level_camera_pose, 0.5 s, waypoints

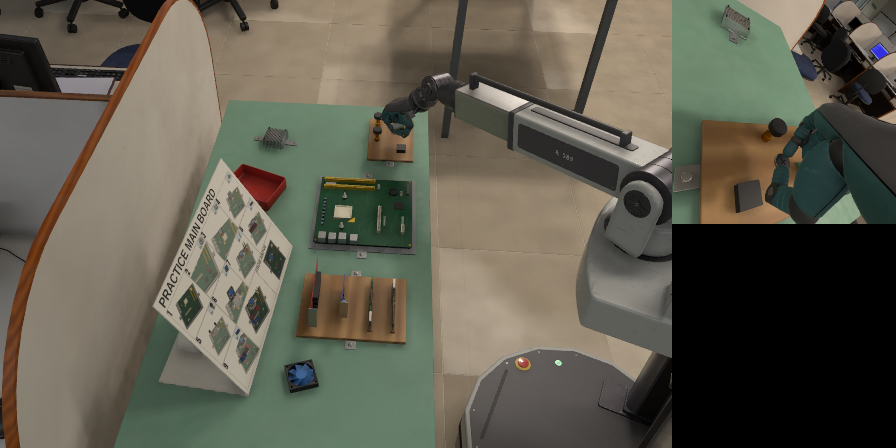R 166 1181 1540, -1 100 1, -72 -1 70, 0, tips 18 33 104, 19 61 105, 7 33 73, -8 29 66, -17 31 59. Base. Camera 1228, 0 71 71, 100 0 0
R541795635499600501428499570000t500500500i500500500m500500500r500500500l500500500 B500500500

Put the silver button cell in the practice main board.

R538795594497600500403497524001t499502498i500495497r500500499l501500501
